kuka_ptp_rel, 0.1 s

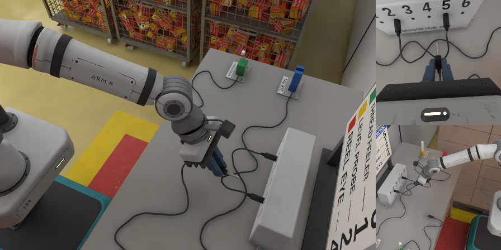R joints -18 23 91 -15 38 30, 689 172 94, 50 -1 -87, -2 -100 -1, 13. Torso joints 343. Base. Camera 755 -172 709, -24 56 -80, 92 40 0

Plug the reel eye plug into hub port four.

PTP_REL {A1 0.10, A2 1.59, A3 -2.11, A4 0.22, A5 0.46, A6 -0.34}
GRIP(0.2)
